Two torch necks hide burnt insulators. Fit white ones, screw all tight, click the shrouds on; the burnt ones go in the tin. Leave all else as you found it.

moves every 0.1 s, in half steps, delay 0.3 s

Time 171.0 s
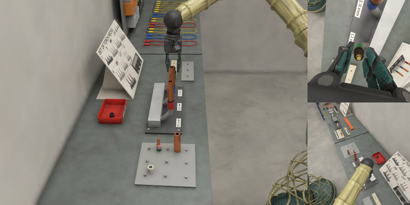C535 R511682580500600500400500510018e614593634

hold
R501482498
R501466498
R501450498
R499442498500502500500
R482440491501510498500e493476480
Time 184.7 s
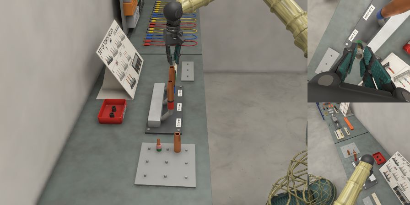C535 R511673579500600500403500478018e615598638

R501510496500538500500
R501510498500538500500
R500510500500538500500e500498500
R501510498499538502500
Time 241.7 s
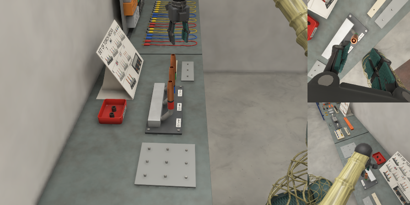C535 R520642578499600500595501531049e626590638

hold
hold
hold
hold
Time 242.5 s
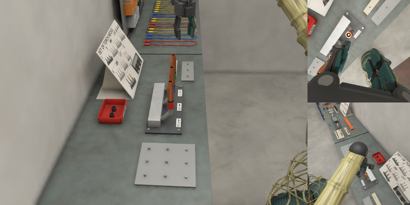C535 R524640578500600500595500531049e628590638

hold
hold
hold
hold
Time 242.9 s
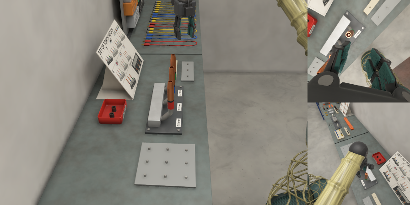C535 R524640578500600500595500531049e628590638

hold
hold
hold
hold
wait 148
done
